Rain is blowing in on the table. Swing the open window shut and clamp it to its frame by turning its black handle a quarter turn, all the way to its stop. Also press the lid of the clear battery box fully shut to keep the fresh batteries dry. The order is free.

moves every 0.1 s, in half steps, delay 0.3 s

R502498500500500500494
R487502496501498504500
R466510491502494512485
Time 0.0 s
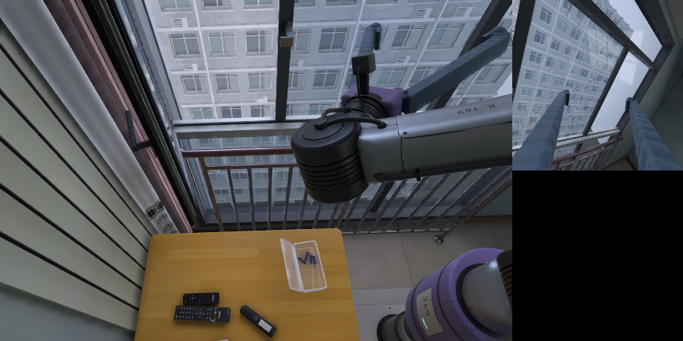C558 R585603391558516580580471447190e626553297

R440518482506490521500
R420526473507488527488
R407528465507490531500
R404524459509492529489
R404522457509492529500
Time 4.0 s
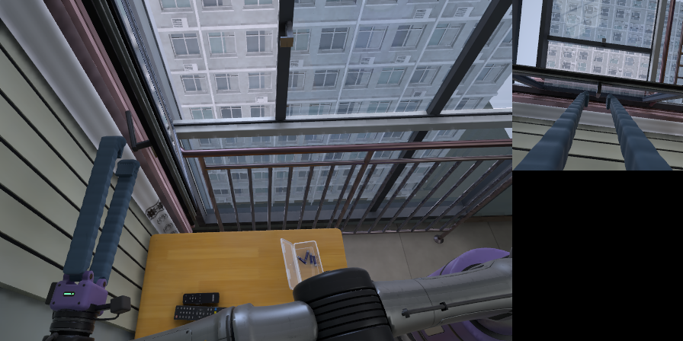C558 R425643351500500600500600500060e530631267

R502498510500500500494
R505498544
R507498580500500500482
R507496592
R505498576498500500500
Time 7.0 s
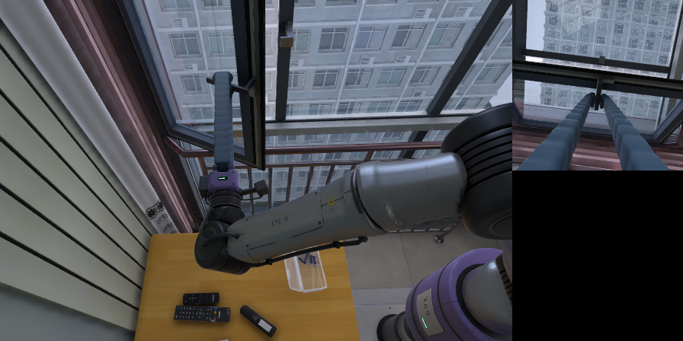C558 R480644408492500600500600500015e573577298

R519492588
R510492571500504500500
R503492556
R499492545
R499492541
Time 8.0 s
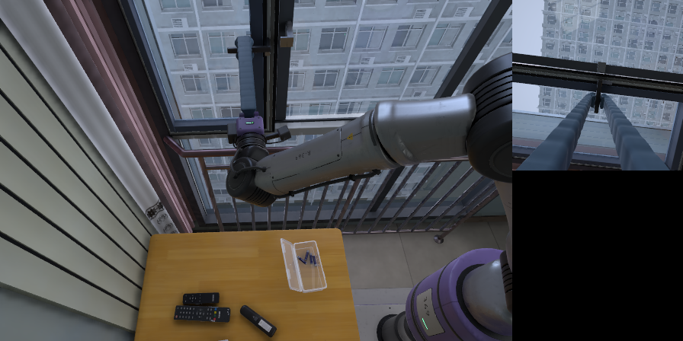C558 R490644437493501600500600499015e578574313

R503516508501500469500
R505522507501500459500
R507524507501500455500
R507524507501500455500
R509524507501500455500
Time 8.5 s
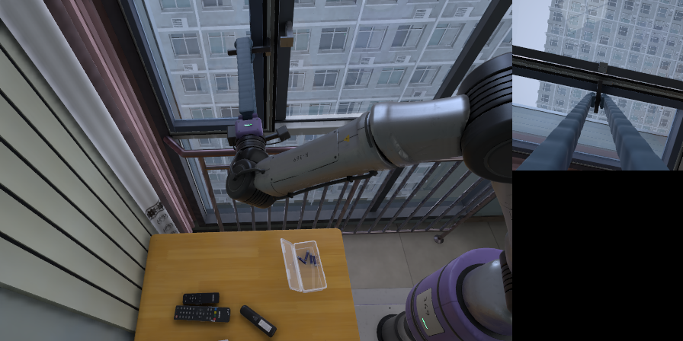C558 R490646437493500600515599501015e577575313

R511524506500500453500
R513522508499500456500
R515522508499500456500
R517522507501500455500
R519520507501502455500
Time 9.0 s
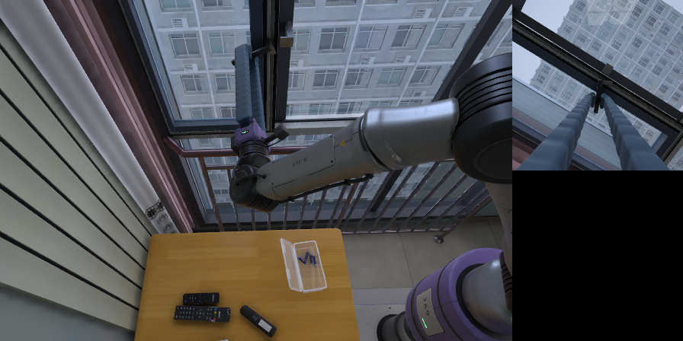C558 R491651437493501600547588503015e576576313

R519518507499502456500
R522518509499502456500
R524516508501502455500
R526516508501502455500
R526514508501502455500
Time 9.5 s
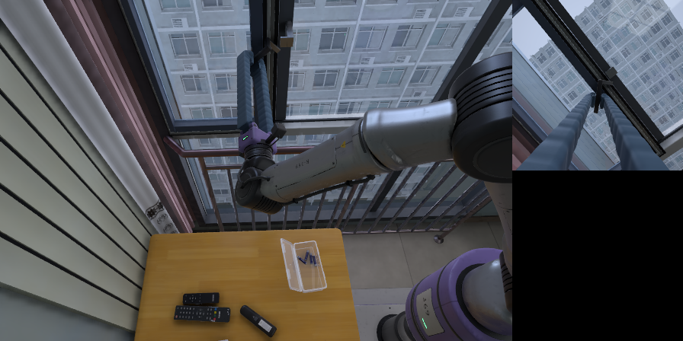C558 R495656437494502600574567503015e576576314

R528512508501502455500
R528510508501502455500
R528508508501502457500
R530506507501502457500
R530506507501502455500
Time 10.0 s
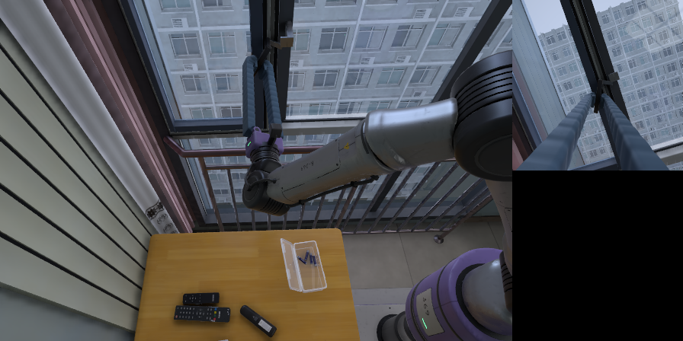C558 R499659438494503600593537504015e576576314

R530504507499504458500
R528502508500504462500
R526500508500502465500
R526498508503502467500
R519498507500502478500
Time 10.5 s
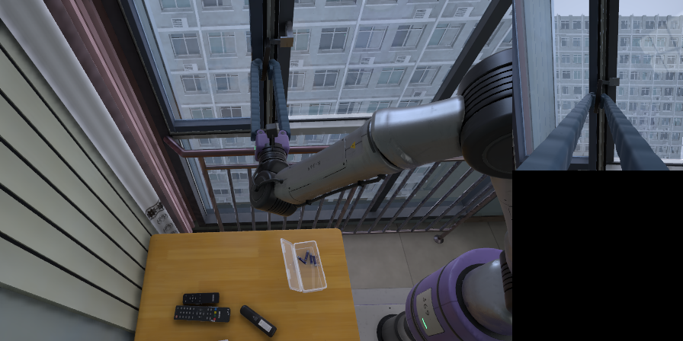C558 R504660438496504600600506504015e578575314

hold
R515498508500502490500
hold
R515498508500502490540
R515498508500502490540
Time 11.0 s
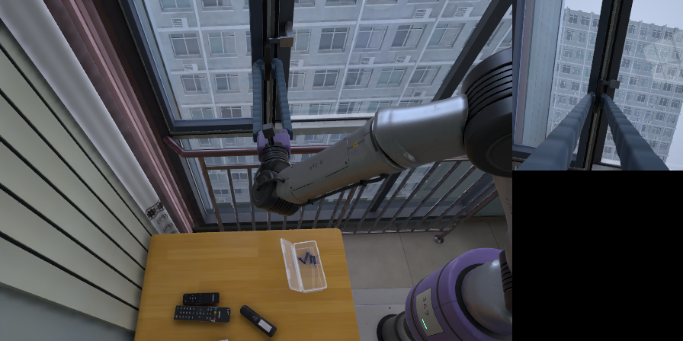C558 R506660438496504600600495504016e579574314

R511498506501500492536
R502500500
R501502496
R502518486496500499500
R501538467492500499500
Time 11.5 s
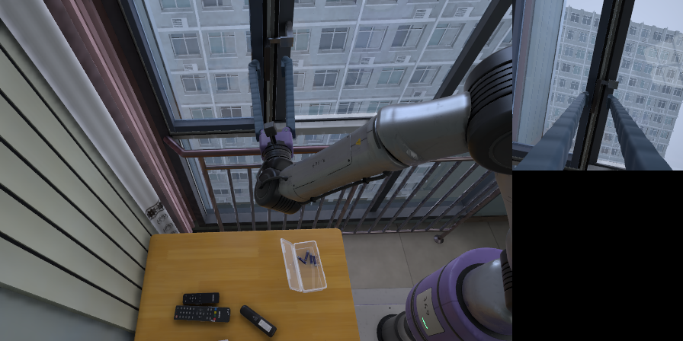C558 R507660439497504600600491504060e579574315

R498560450490498500500
R496578438486498500500
R497586434484498501500
R501586433484498501460
R499584435482498501460
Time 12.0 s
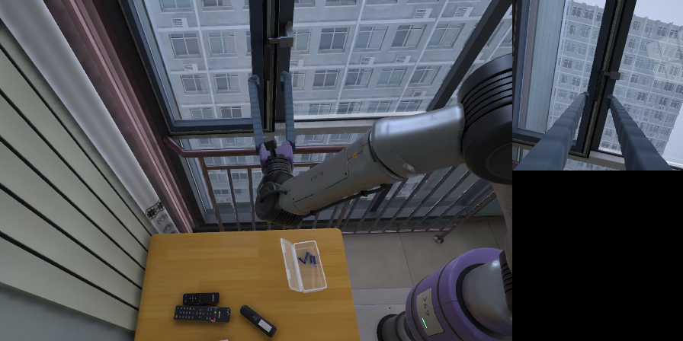C558 R506673429495511599599491506060e576576310

R499586435482498499460
R501584433482500499474
R499584433482498501500
R499584435482498501500
R501586433482498499500
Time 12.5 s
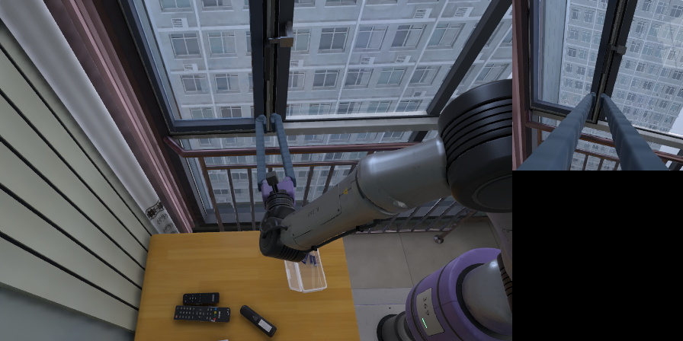C558 R506697411493524597599492509000e570579302

R499584433482498499500
R499584433482498499500
R501586433480498499500
R499584433482498499500
R501584433482498501500
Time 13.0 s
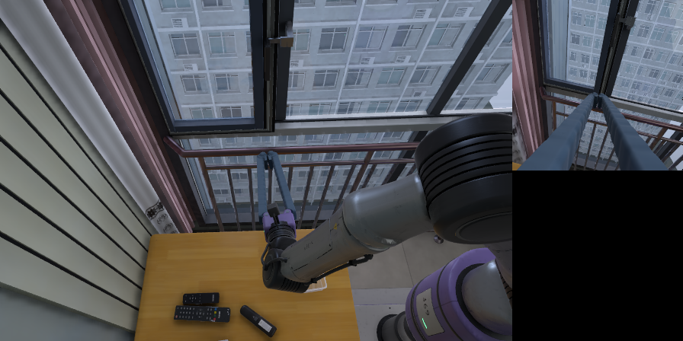C558 R505721392491538592599494512000e563584294

R499584433482498501500
R501584433480498499500
R501584433480498499500
R499584433482496499500
R501584433482496499500
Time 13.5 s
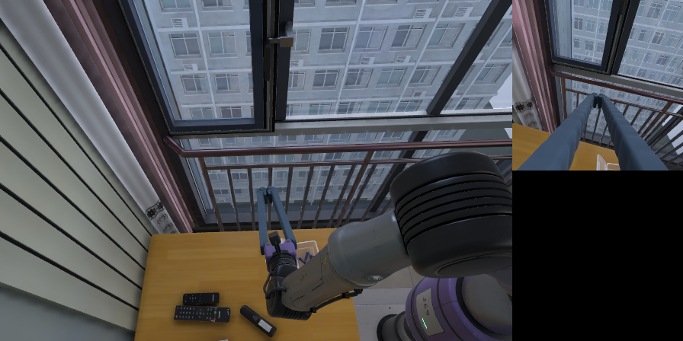C558 R504744374489551586599496515000e557591286

R501584433482498499500
R501584433480498499500
R499582433480498501500
R500578437482498501500
R499562447486498500500
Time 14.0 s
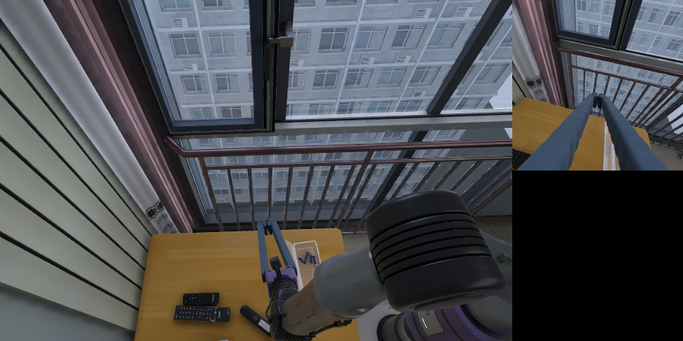C558 R504768356487562577598498518000e550599279

R500544462488498500500
R501524480
R503508491494498499500
R502500498
hold
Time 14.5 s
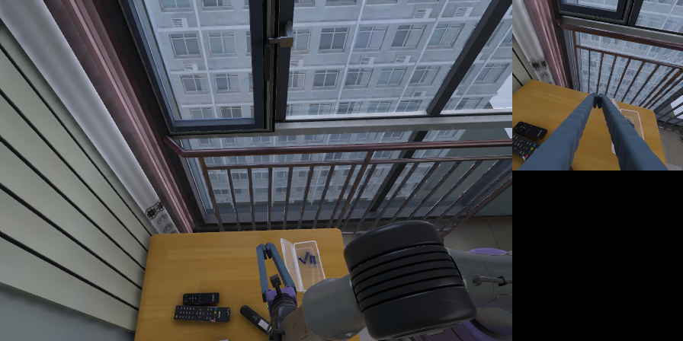C558 R503783344486570571598500519000e545605274

hold
hold
hold
hold
R504494499
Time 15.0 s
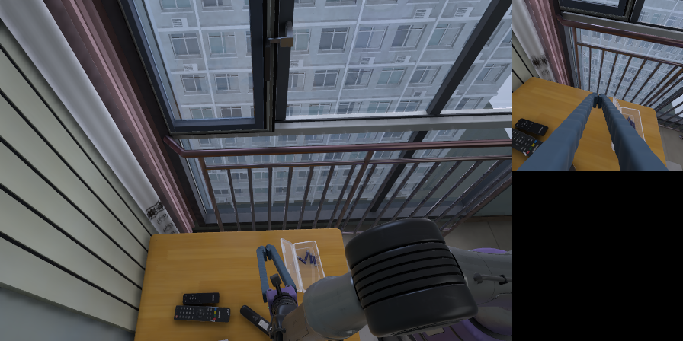C558 R503784343486571569598500520000e546604274

hold
hold
hold
R502518498
R501542494
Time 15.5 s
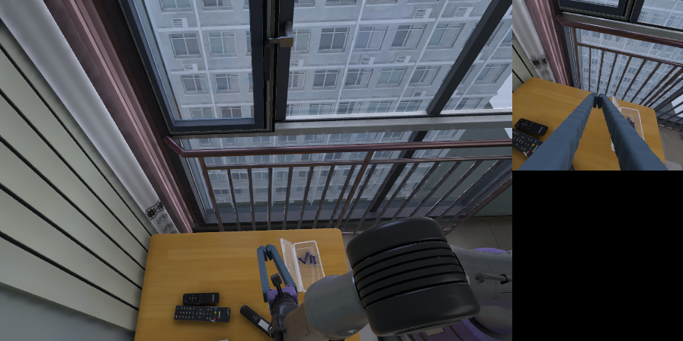C558 R504783343486571569598500520000e546604274

R498566490
R500574488
R517558491
R534532494
R547496502
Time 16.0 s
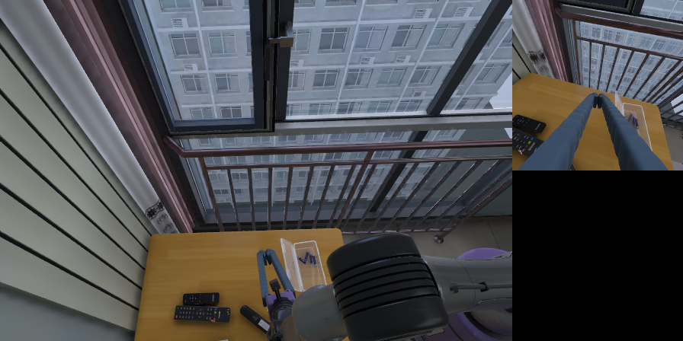C558 R503796341487571570598499519000e538615271

R556470507
R560458506
R562462506
R564472506
R568482505
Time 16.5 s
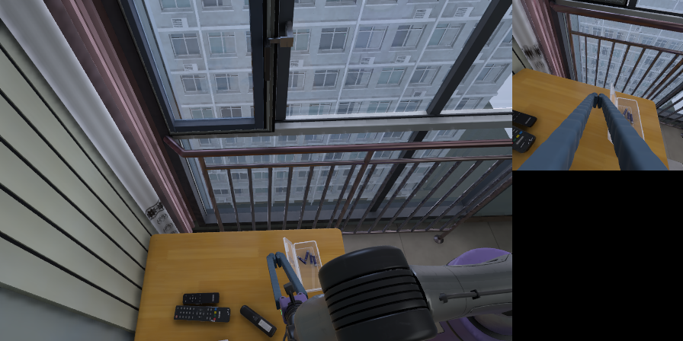C558 R516796341485571569598500520000e540613270

R573492500
R575500498
R570510496
R566518497
R554526497
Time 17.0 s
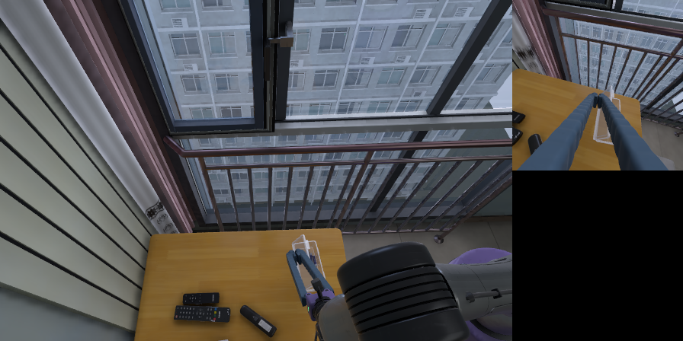C558 R534792342485571569598501521000e543609267

R540534497
R522536498
R508532501
R504528501
R502524500
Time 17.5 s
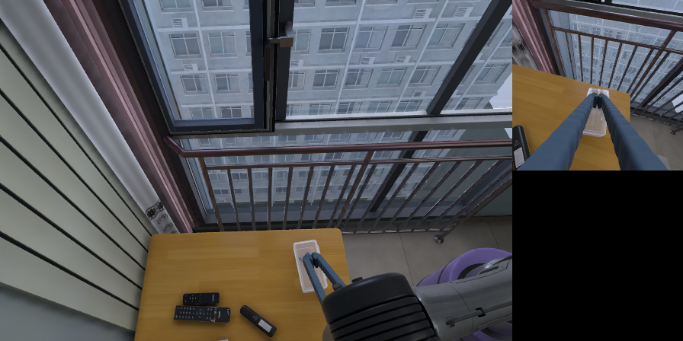C558 R546800341486571569598500520000e538620260

R502516500
hold
R500506500
hold
hold
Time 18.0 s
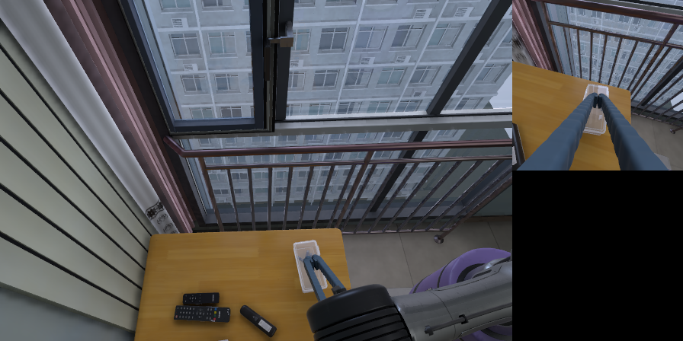C558 R546805341486571569598500520000e535626260

R500510500
R500516500
R500520500500500500500
R500526500
hold
